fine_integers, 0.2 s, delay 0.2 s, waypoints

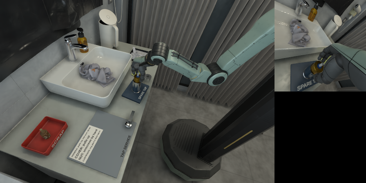R 580 222 143, 0 0 -100, 81 -59 0, 56, tips 17 18 148, 31 93 150, 8 94 150, -13 49 72. Base. Camera 319 791 684, 27 -62 -74, -86 -50 10
57984,22194,14344,27989,14188,19,5642,1674,1838,14827,3105,9334,15004,787,9448,15013,-1343,4943,7247,0,0,0

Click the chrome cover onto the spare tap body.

58069,22069,17251,28019,14146,69,7137,1922,1043,14827,3108,10271,15003,786,10244,14969,-1343,4853,7834,3,0,1
